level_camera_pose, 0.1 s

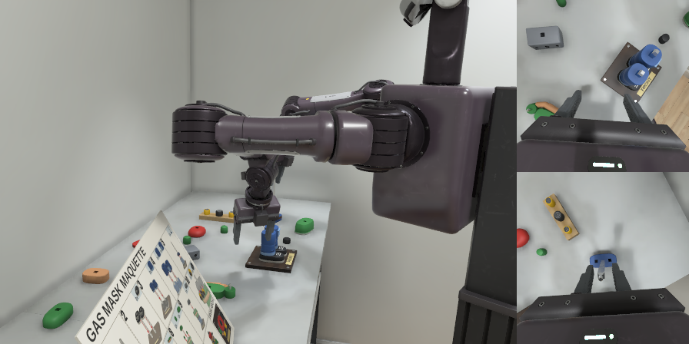R 69 380 1517, -20 97 17, 64 0 77, 34. L -2 428 1079, -9 93 35, 95 -3 31, 78. Base. Camera 536, 1 22 97, 100 -3 0
R517595629480597517564500577034 L499607520491593535595497531078 B500500500

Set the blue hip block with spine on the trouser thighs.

R517596629480597517564500577000 L494609513481594529583499556078
